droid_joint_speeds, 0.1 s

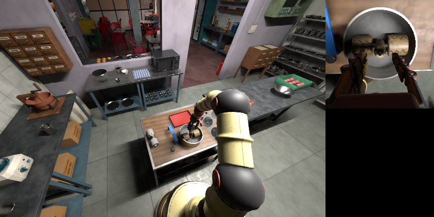R joints 10 20 36 85 0 39 -28, 601 -100 190, 0 0 -100, 31 -95 0, 56. Torso joints 354. Base. Camera 60 188 1026, 69 -2 -72, -3 -100 0

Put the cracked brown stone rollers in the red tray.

[0.00, 0.11, 0.04, -0.05, -0.01, -0.09, 0.01, 0.65, 0.000, 0.000, 0.000, 0.00]
